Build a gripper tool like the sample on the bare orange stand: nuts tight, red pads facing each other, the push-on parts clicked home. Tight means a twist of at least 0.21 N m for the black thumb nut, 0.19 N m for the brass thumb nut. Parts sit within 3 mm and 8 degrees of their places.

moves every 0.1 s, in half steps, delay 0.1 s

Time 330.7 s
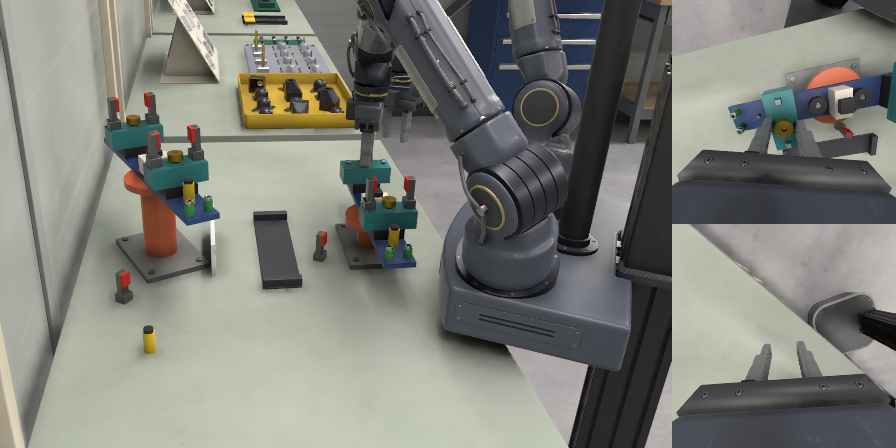C527 R539643646500600500581500441036e588529620 L521635590500600500498500400033e523540521

L501498498500384500500
L501498498502384501500e529488511
L502498497502412501466
L501500496500456500500
hold
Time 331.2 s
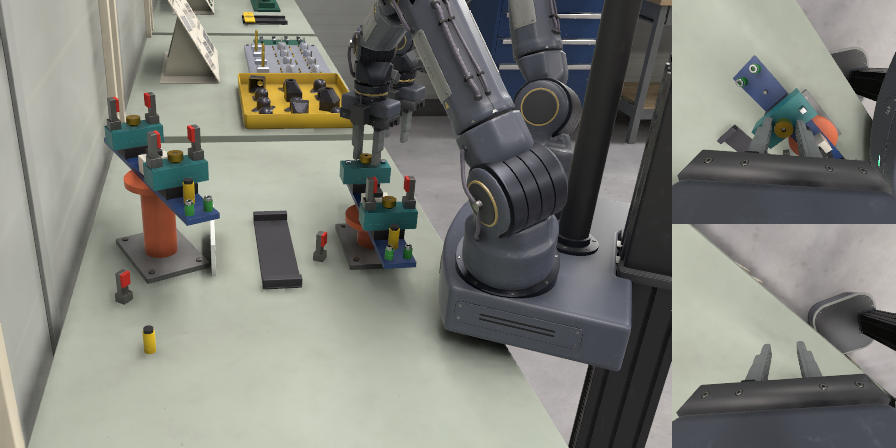C527 R539643646500600500581500441036e588528620 L521635590500600500584500445033e531536524

hold
hold
hold
hold
hold
L502498497500526500500
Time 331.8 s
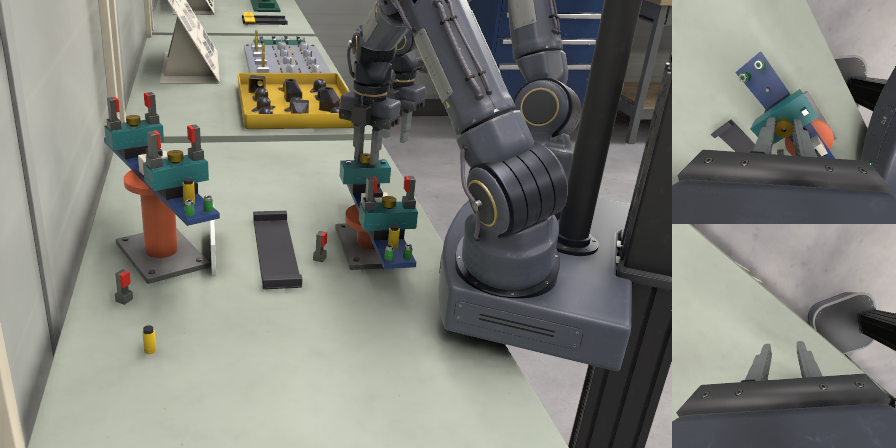C527 R539643646500600500581500441036e588528620 L521635590500600500586500449024e532536525

L502498497500574500500
L502498497500606500500
L501498498500616500500
L501498498500618500500
L501498498500616500500e459522488
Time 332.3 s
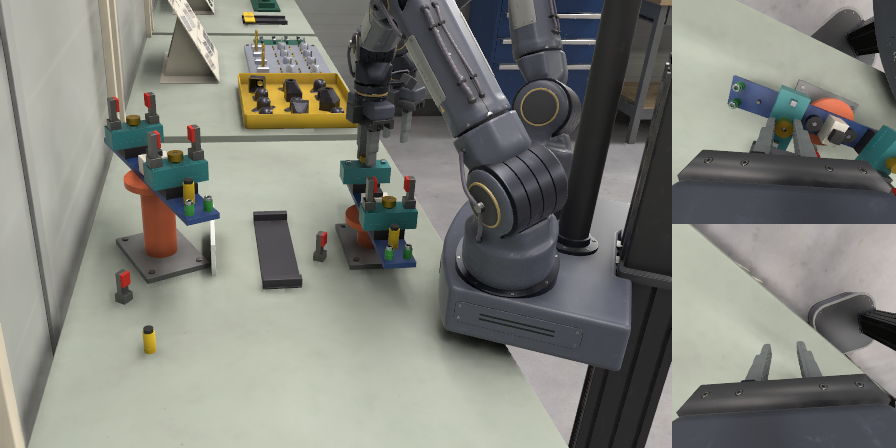C527 R539643646500600500581500441036e588528620 L521635590500600500534500406024e526538522

L501498498500616500500
L501498498501616498500
L501498498498618499500
L501498498500618500500
L502498501500616500500e466528493
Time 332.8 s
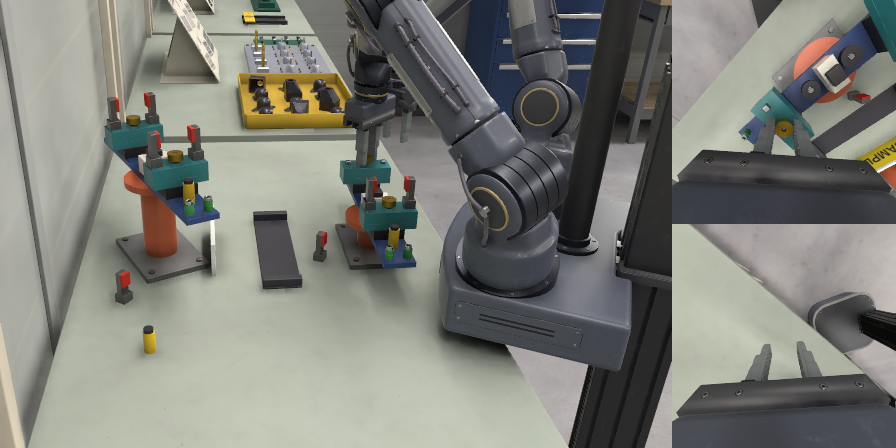C527 R539643646500600500581500441036e588528620 L521635590500600500431500428024e517543519

L502498501500616500500
L503498500501616498500
L503498500501618498500
L503498500500618500500e471532496
L503498500500620500500
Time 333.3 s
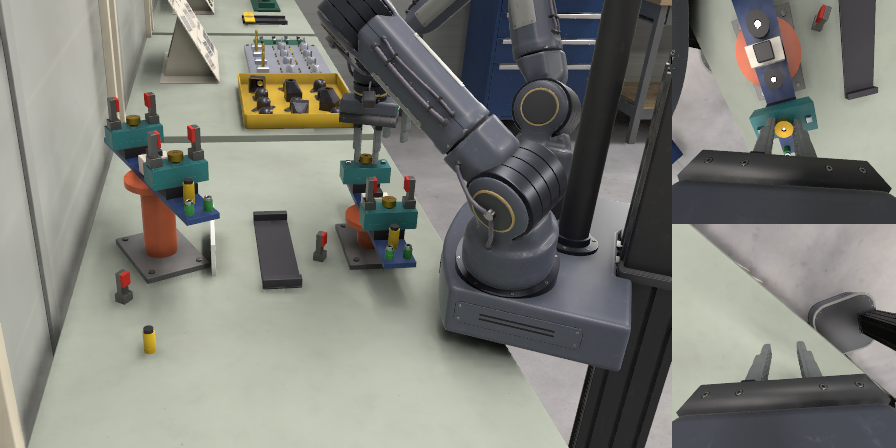C527 R539643646500600500581500441036e588528620 L520636590500600500404500528024e509550517

L503498500501618498500
L503498500501618498500
L503498500500618500500e477534498
L503498500500616500500
L504498498501618498500
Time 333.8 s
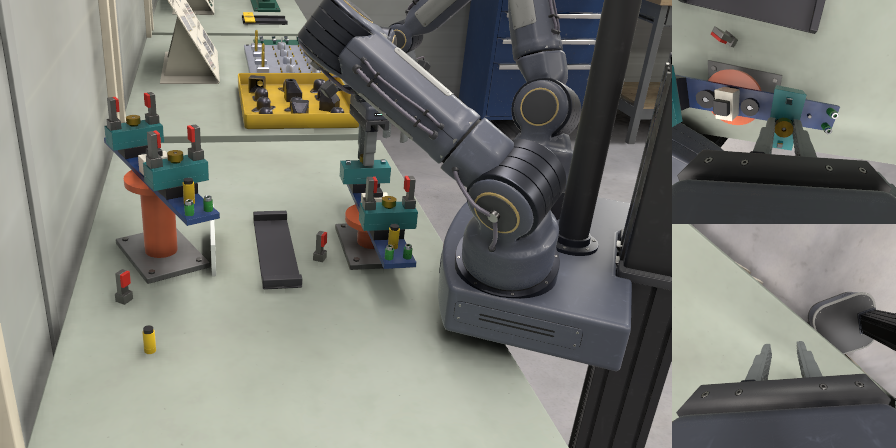C527 R539643646500600500581500441036e588528620 L520636590500600500484500599024e502558516

L504498498501618498500
L504498498500620500500e482534502
L504498498500618500500
L504498498500592500500
L504498498500544500500
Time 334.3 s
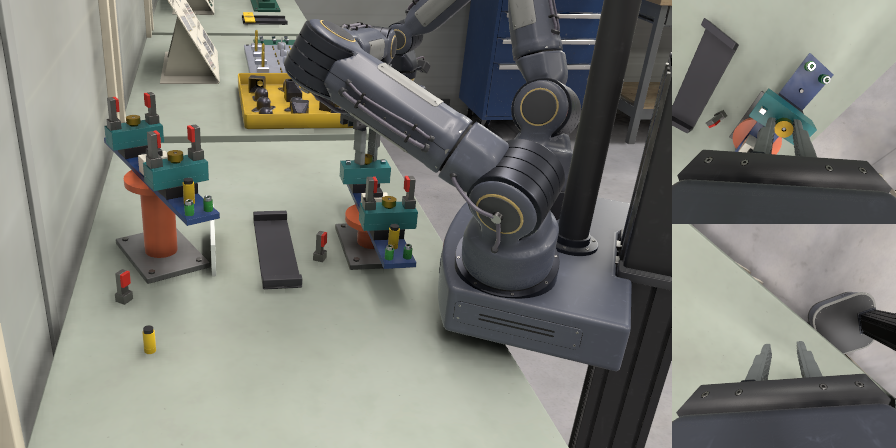C527 R539643646500600500581500441036e588528620 L520636590500600500581500559024e498566516

L504498498498510499500
hold
L504498498500500500500
L504498498500500500510
L504498498500500500509
hold
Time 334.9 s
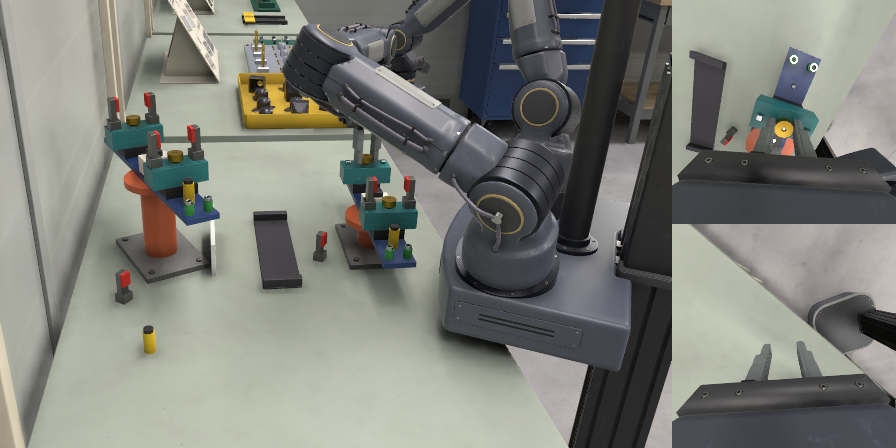C527 R539643646500600500581500441036e588528620 L520636590500600500591500541024e497567516

hold
L504498498500498500500
hold
L500500497500472500500
L500500497500428500500e504488498
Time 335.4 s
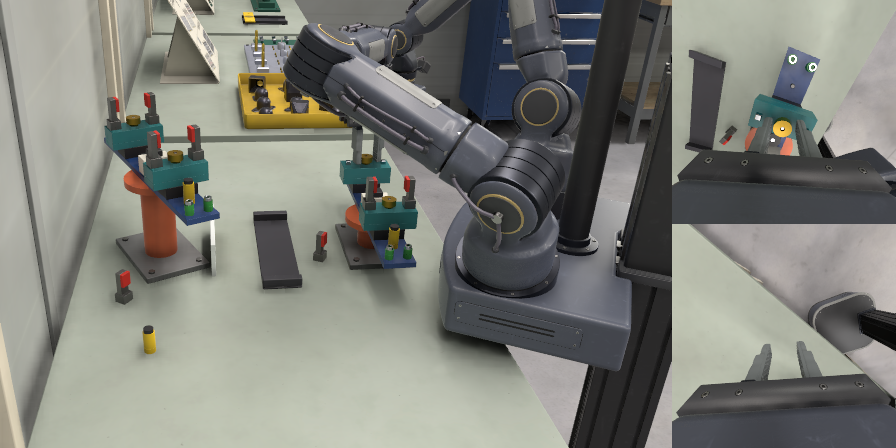C527 R539643646500600500581500441036e588528620 L521635591500600500590500543033e498567517

L501498496500396500500
L502498497500386500500
L501498498502386501500e514476500
L501498498502386501500
L501500496500386500500
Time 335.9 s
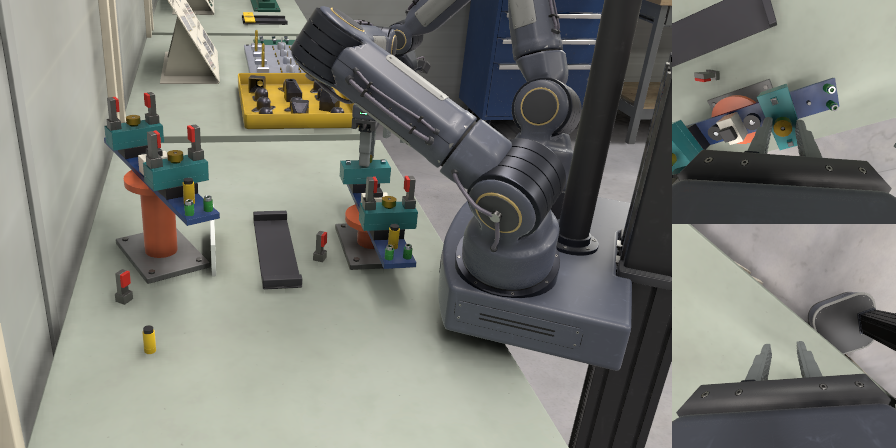C527 R539643646500600500581500441036e588528620 L521636591500600500514500599033e501561516

L501498496500382500500
L501498498500384500500e518476503
L501498498500386500500
L500498497500382500500
L501498498500384500500
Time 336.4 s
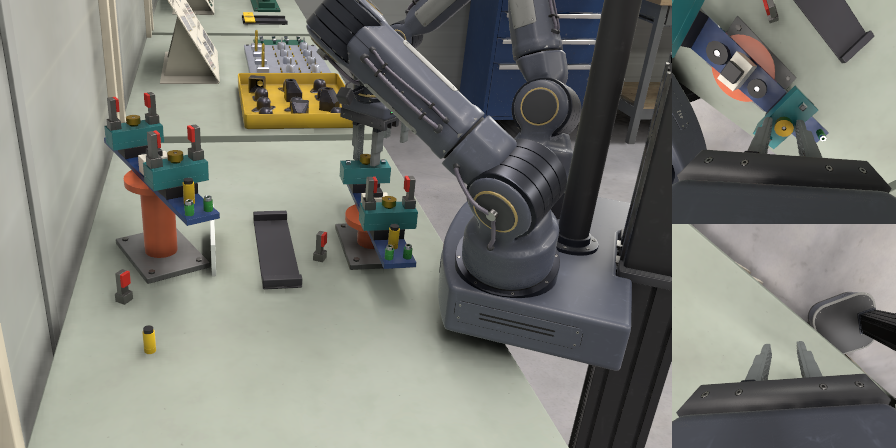C527 R539643646500600500581500441036e588528620 L521636591500600500418500558033e506553517

L502498497500384500500e524478505
L502498497500384500500
L500498497500382500500
L501498498502382501500
L501498498502384501500e525478506
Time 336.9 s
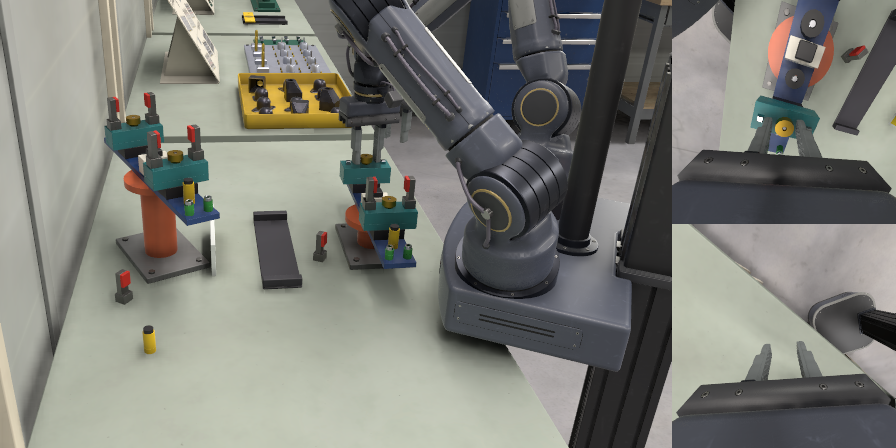C527 R539643646500600500581500441036e588529620 L520636591500600500412500453033e514546519

L502498497500386500500
L500498497500386500500
L501498498500386500500
L502498497500386500500
L502498497502386501500e529484508
